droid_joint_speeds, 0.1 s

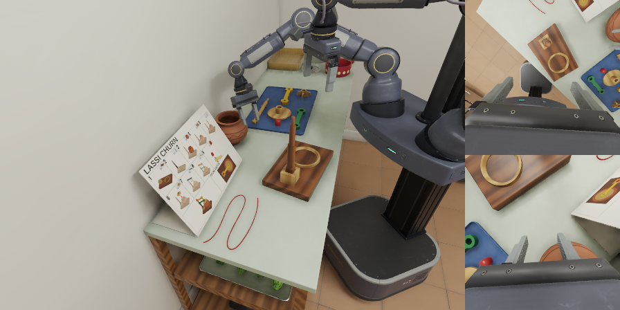R joints 33 54 16 60 -12 73 -118, 550 -359 142, -9 40 -91, 98 19 -1, 55. L joints -41 37 0 67 -15 90 43, 443 -44 430, 0 0 -100, 0 -100 0, 110. Torso joints 564. Base. Camera 889 613 781, -19 -76 -63, -95 31 -9

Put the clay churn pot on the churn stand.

[-0.02, -0.05, -0.03, 0.03, 0.03, -0.06, 0.16, 0.50, 0.00, 0.00, 0.00, 0.00, 0.00, 0.00, 0.00, 0.00, 0.001, 0.000, 0.000, 0.00]
